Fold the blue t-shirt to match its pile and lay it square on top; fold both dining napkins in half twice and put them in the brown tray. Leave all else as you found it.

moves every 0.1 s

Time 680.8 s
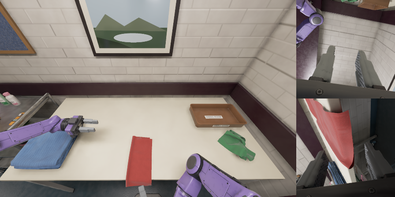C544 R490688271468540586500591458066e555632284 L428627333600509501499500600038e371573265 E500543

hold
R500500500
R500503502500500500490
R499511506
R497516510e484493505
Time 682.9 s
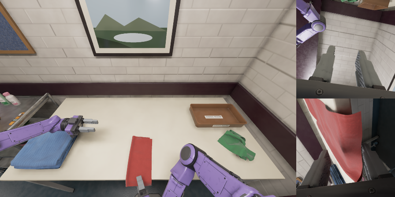C544 R486689282468540586500591458053e547623291 L428627333600509501499500600038e371573264 E500543

R500500500500500500460
R500500500500500500490
R500500500500500500493
R500500500500500500494
hold
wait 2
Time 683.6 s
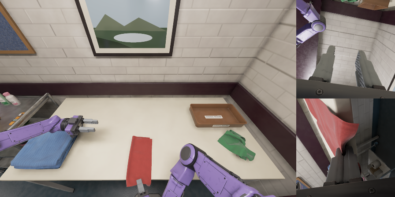C544 R486689282468540586501591458004e547623291 L428627333600509501499500600038e371573265 E500543

hold
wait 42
R501500500500500500540
R501500500500500500540
R500500500500500500527
hold
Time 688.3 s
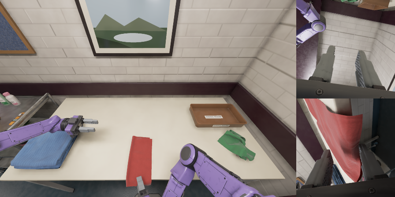C544 R486689282468540586501591458048e547623291 L428627333600509501499500600038e371573264 E500543

hold
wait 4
R503502493503500500500
R505505486506500500500
R506508481508500500500
R506508482510500500500
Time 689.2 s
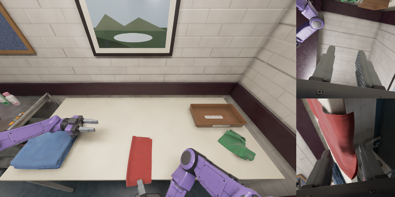C544 R487690278468535588501593464048e548628287 L428627333600509501499500600038e371573264 E500543

R506509483511500500500
R505509484511500500500
R504507489
hold
hold
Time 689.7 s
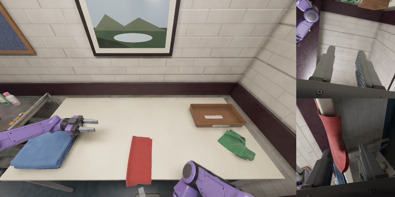C544 R489694273469523592501597476048e550636278 L428627333600509501499500600038e371573265 E500543

hold
hold
hold
R496497508
R492495516
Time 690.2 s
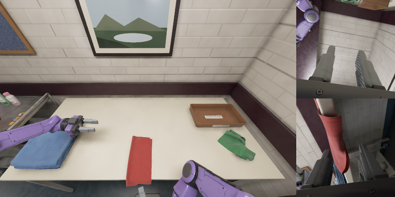C544 R489693274469523592500597476048e549635278 L428627333600509501499500600038e371573265 E500543

R491496522
R492498523
R493499523
R493499521
R495496514
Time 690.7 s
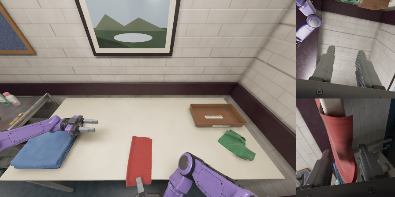C544 R485692284469523592500597476048e546629284 L428627333600509501499500600038e371573264 E500543

R498493506
R500493499
R501496495
R500498493501500500500
R500498492
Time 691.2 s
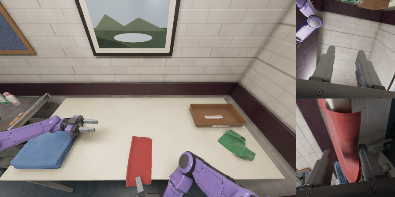C544 R485690283469523592501597476048e546628285 L428627333600509501499500600038e371573264 E500543

R500496493
R500494494
R501493495
R501492495
R500492496
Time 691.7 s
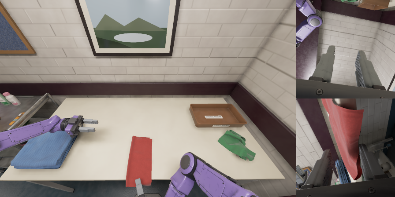C544 R485687281469523592501597476048e547630284 L428627333600509501499500600038e371573264 E500543

R500492496
hold
R500498499
hold
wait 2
R500501499500500500493
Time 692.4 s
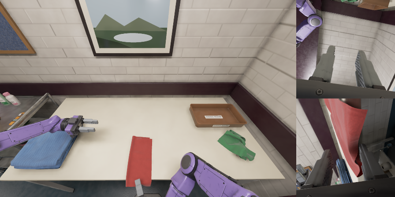C544 R485686280469522592501597477048e548630284 L428627333600509501499500600038e371573264 E500543

R500502499
R501503499500500500493
R501503499
R500503499500500500493
R500503499
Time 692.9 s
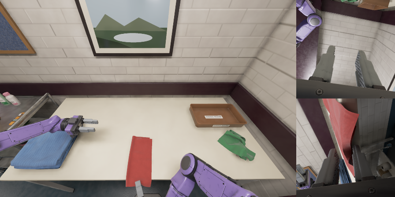C544 R485687280469522592501597477027e548630284 L428627333600509501499500600038e371573264 E500543

R500502499500500500493
hold
R500500500500500500493
hold
R500500500500500500495
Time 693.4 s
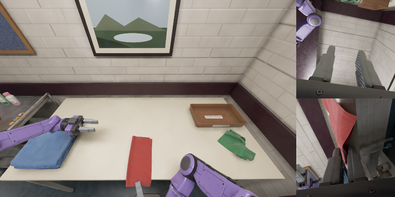C544 R485687279469522592501597477013e548631284 L428627333600509501499500600038e371573264 E500543

hold
R500500500500500500497
hold
hold
hold
R500493501496499500497
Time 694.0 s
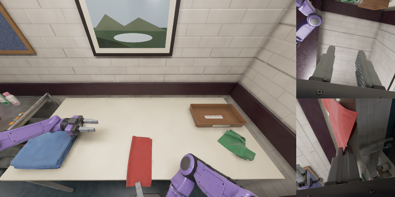C544 R485687279469523592501597476002e547631284 L428627333600509501499500600038e371573264 E500543

R500486502493499501500
R500482503491499501500
R500482505491499500504
R500483506491499500500
R500482507491499500500
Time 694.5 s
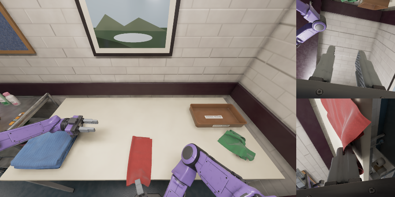C544 R485679281466535587501593463002e549623291 L428627333600509501499500600038e371573264 E500543

R500483507492500500500
R501483508492500500500
R501484510493500500500
R501485511493499501500
R501486512493499501500
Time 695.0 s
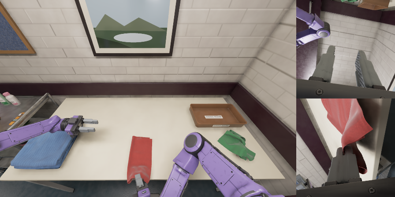C544 R485673285466545583501588452002e551612299 L428627333600509501499500600038e371573264 E500543

R501486513493500500500
R501486514493500500500
R501488513493500500500
R500492509
R500496504
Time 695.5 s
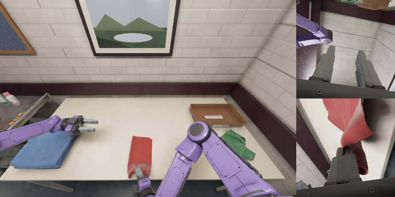C544 R485667291465553577501582443002e554600305 L428627333600509501499500600038e371573264 E500543

hold
hold
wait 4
R500501501
hold
hold
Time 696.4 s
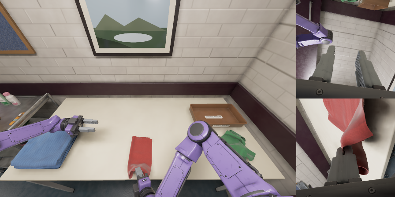C544 R485667291465553577501582443002e554600305 L428627333600509501499500600038e371573264 E500543

hold
R501496512498500500500
R501493525496500500500
R501489534495500500500
R500488534494500500500
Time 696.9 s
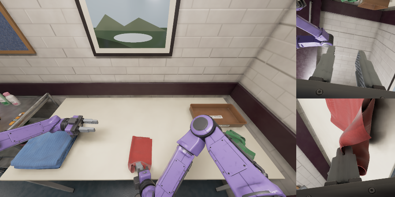C544 R485665299465556575501580440002e556591308 L428627333600509501499500600038e371573265 E500543

R501486532493500500500
R501484531492500500500
R502481528491500500500
R502479526489500500500
R502477524488500500500e527463496
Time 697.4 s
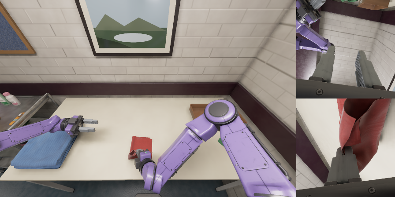C544 R486657312465566567501572430002e564572309 L428627333600509501499500600038e371573264 E500543

R502475523488500500500e525466493
R502474522489500500500e525468492
R503473521489500500500e522469490
R503472521488500500500e520469488
R503473520488500500500e518472488
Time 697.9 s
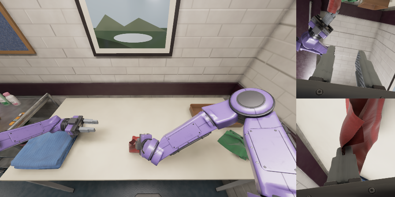C544 R487646323466577554501557418002e575557305 L428627333600509501499500600038e371573265 E500543

R503473520488500500500e515476488
R504473520488500500500
R505472520488500500500
R505471519487500500500
R506471518487500500500e511492492
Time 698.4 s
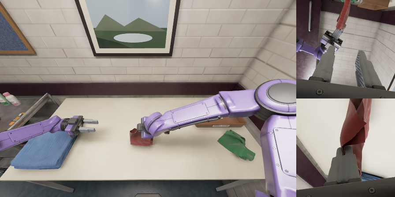C544 R489634331466585540501542409002e582547299 L428627333600509501499500600038e371573265 E500543

R506471517487500500500e512499495
R507471516487499500500e511505498
R508471514487499500500e509505499
R510470512488500500500
R511469510489500499500
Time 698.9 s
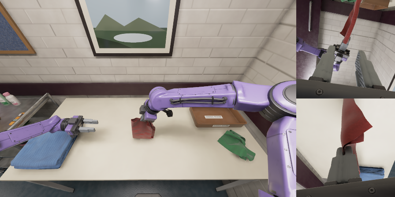C544 R492619339465592519501521402002e586547298 L428627333600509501499500600038e371573264 E500543

R514468509490500499500
R515469508491500500500
R518470506492500500500
R520470505492500500500e508498495
R521470504493500500500e508498495
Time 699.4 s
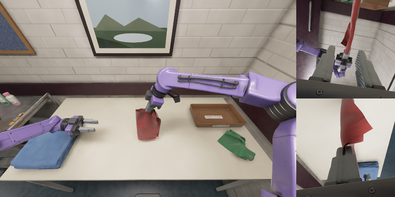C544 R499606343466594507501508400002e590545295 L428627333600509501499500600038e371573265 E500543

R520473503493500500500
R514482502
hold
R501499500499500499500
hold
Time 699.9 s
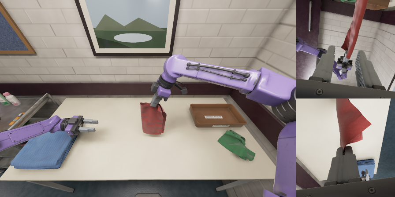C544 R505597344466594500501501400002e592545294 L428627333600509501499500600038e371573265 E500543

hold
hold
hold
hold
hold
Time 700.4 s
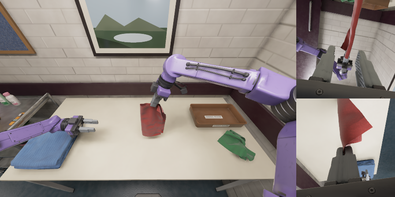C544 R505597344466594500501500400002e591545294 L428627333600509501499500600038e371573265 E500543

hold
hold
hold
hold
hold
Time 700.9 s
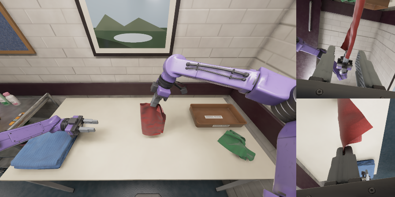C544 R505597344466594500501500400002e591545294 L428627333600509501499500600038e371573265 E500543

hold
hold
hold
hold
hold
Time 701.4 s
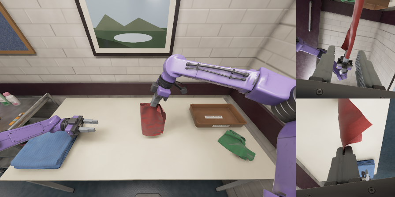C544 R505597344466594500501500400002e591545294 L428627333600509501499500600038e371573265 E500543

hold
hold
hold
hold
hold
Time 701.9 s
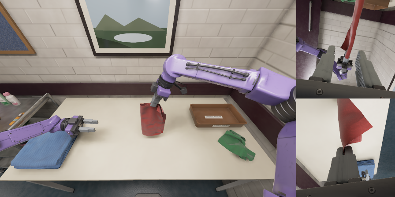C544 R505597344466594500501500400002e591545294 L428627333600509501499500600038e371573265 E500543

hold
B505500499
B516500499
B532500499
B546500500
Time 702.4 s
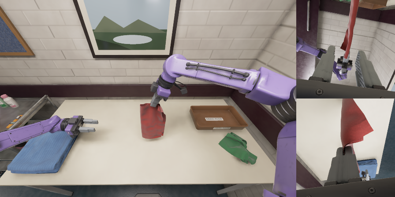C543 R505596344466594501501501400002e591545294 L428626334600509501499499600038e371573264 E500543

B555500500
B558500500
B556500499
B548500499
B536500499
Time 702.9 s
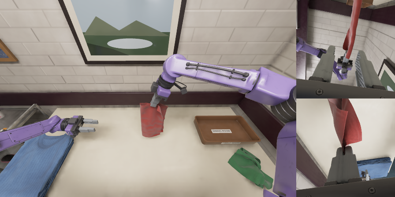C544 R505597343466594499501500400002e591544293 L428627333600509501499500600038e371573263 E500543

B520500500
hold
hold
hold
hold
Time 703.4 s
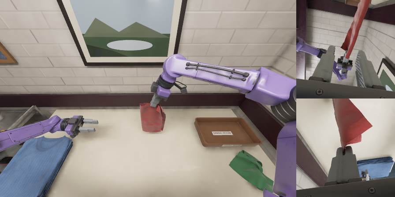C543 R505597344466594500501501400002e591545295 L428627333600509501499500600038e371573266 E500543

hold
hold
hold
hold
hold
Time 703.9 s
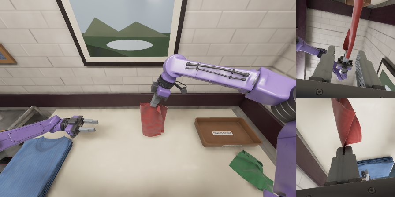C544 R505597344466594500501500400002e591545294 L428627333600509501499500600038e371573265 E500543

hold
hold
hold
E495501
E474504
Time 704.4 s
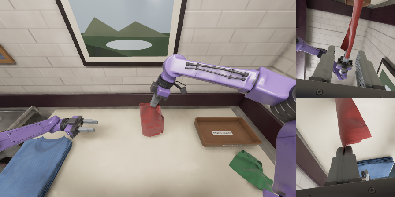C544 R504597344466594500502500400002e591545295 L427627332600509502498500600038e370573263 E499543

E443508
E409513
E387516
E381517
E395515
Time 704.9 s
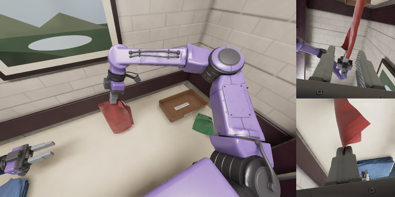C548 R451596334470594484549500413002e550543331 L388626287587509548451500587038e371571200 E471547

E425511
hold
hold
hold
hold
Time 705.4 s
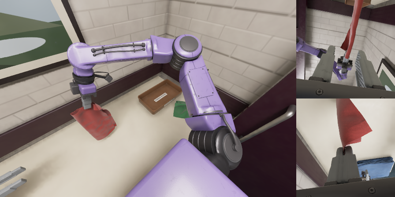C549 R431595322474594478565500424002e529543340 L379625265576509565435500576038e380571175 E460549

hold
hold
hold
hold
hold
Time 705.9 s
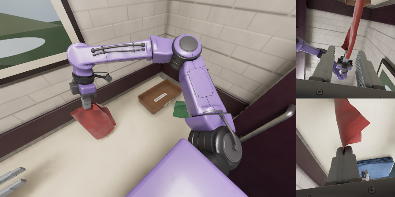C549 R431595322474594478565500424002e529543340 L379625264576509565435500576038e380571175 E460549

R511500511500505500500
R521500522500511500500
R529499531500514500500
R530499532499515500500
R530500532500515500500e533504503
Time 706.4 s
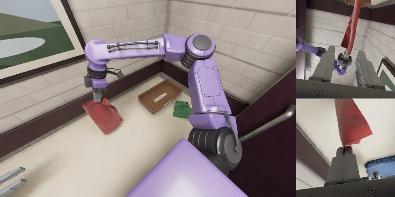C549 R440595332471594482553500415002e540542341 L379625264576509565435500576038e379571175 E460549

R529501531500515500500e532507503
R528500531500514499500
R529500532500514499500
R529500532500514499500
R529500532500515500500
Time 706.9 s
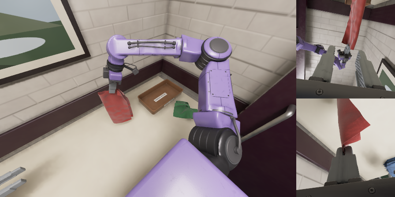C549 R455595348467594490530500405002e554545341 L379625264576509565435500576038e380571175 E460549

R529500531500515500500
R529500531500515500500
R529500532500515500500e524510497
R529500532500515500500e522513498
R529500532500515500500e521511497
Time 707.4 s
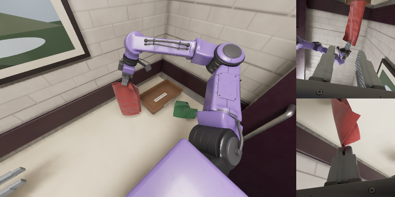C549 R467595361465594497508500400002e567549340 L379625264576509565435500576038e380571175 E460549

R529500532500515499500e519509496
R529500532500515499500
R529501532500515499500
R529501532500515500500
R529501532500515500500
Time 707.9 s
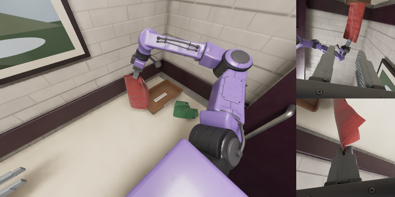C549 R482596377466594506482499402002e575553338 L379625264576509565435500576038e380571175 E460549

R529501532500515500500
R529501532501515499500
R529501532501515499500
R530501532500515500500
R530501531500516500500
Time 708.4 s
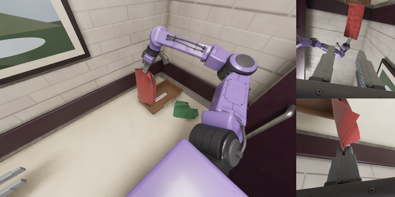C549 R495596392469594513459499409002e580556336 L379625264576509565435500576038e380571175 E460549

R531501531500515500500
R531501531501514499500
R531502531501513499500e504507499
R531503530500512500500
R531504529500511500500
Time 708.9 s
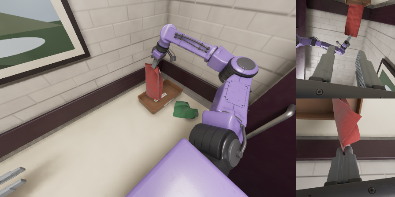C549 R508597405472594519442500419002e582559335 L379625264576509565435500576038e380571175 E460549

R531504529500510500500
R531506529501509500500
R531506529501509500500
R531507529500509499500
R531507528500509499500
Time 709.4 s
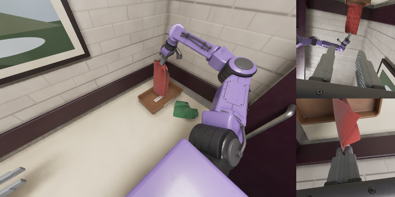C549 R523600419475594523430500428002e581559336 L379625264576509565435500576038e380571175 E460549

R529507527500509500500
R520505518501506500500
hold
R502500501
hold
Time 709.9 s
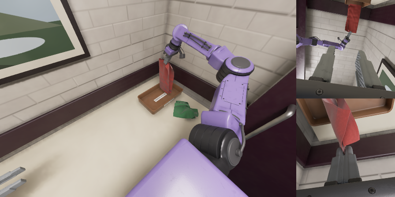C549 R531602426478594526425500434002e580559337 L379625264576509565435500576038e379571175 E460549

hold
hold
hold
hold
hold
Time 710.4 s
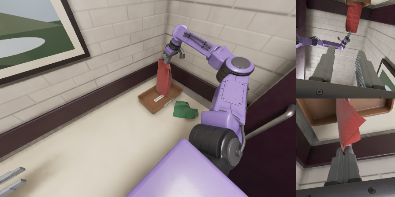C549 R531602426478594526425500434002e580559337 L379625264576509565435500576038e379571175 E460549

hold
hold
hold
hold
hold
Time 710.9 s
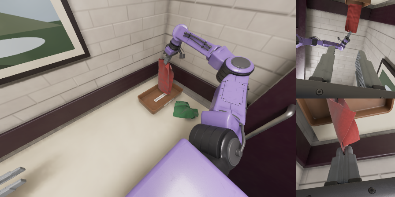C549 R531602426478594526425500434002e580559337 L379625264576509565435500576038e380571175 E460549

hold
hold
hold
hold
hold
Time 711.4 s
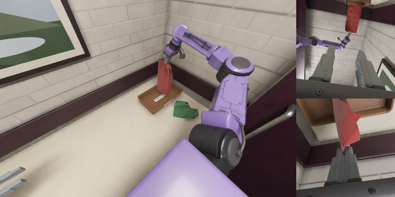C549 R531602426478594526425500434002e580559337 L379625264576509565435500576038e380571175 E460549

hold
hold
hold
hold
hold
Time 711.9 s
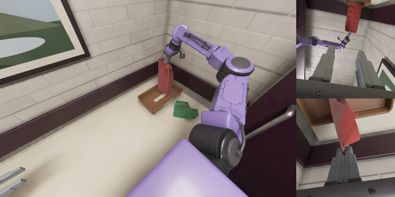C549 R531602426478594526425500434002e580559337 L379625264576509565435500576038e380571175 E460549

R500501501
R503508503
R505516506
R506522506
R504524505
